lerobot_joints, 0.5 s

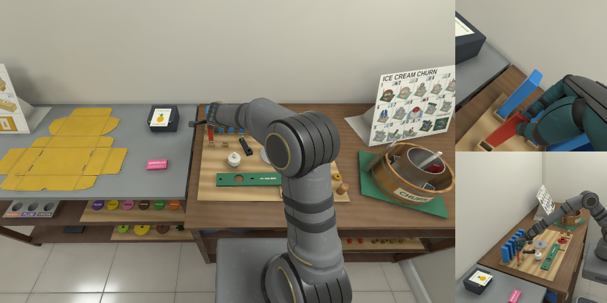R joints -14 31 13 96 -61 19 78, 577 222 982, 12 14 -98, 99 0 12, 0, tips 12 33 104, 14 47 105, 6 36 54. Torso joints 577. Base. Head 0 52. Camera 15 159 1542, 61 0 -79, 0 -100 0
{"j1.pos": -14.4, "j2.pos": 30.6, "j3.pos": 13.3, "j4.pos": 95.9, "j5.pos": -60.5, "j6.pos": 19.4, "j7.pos": 78.0, "grip.pos": 0, "thumb_x.pos": 12.3, "thumb_y.pos": 32.7, "thumb_z.pos": 103.9, "index_x.pos": 13.5, "index_y.pos": 46.7, "index_z.pos": 105.3, "middle_x.pos": 5.8, "middle_y.pos": 36.3, "middle_z.pos": 54.2, "t1.pos": 576.8, "forward.pos": 0.0, "left.pos": 0.0, "turn_left.pos": 0.0, "pan.pos": 0.0, "tilt.pos": 52.1}

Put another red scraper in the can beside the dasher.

{"j1.pos": -10.4, "j2.pos": 26.1, "j3.pos": 13.2, "j4.pos": 101.6, "j5.pos": -59.3, "j6.pos": 16.5, "j7.pos": 75.6, "grip.pos": 0, "thumb_x.pos": 13.4, "thumb_y.pos": 39.8, "thumb_z.pos": 102.0, "index_x.pos": 15.0, "index_y.pos": 39.5, "index_z.pos": 103.0, "middle_x.pos": 5.8, "middle_y.pos": 37.3, "middle_z.pos": 53.4, "t1.pos": 576.8, "forward.pos": 0.1, "left.pos": 0.1, "turn_left.pos": 0.0, "pan.pos": -0.2, "tilt.pos": 52.0}
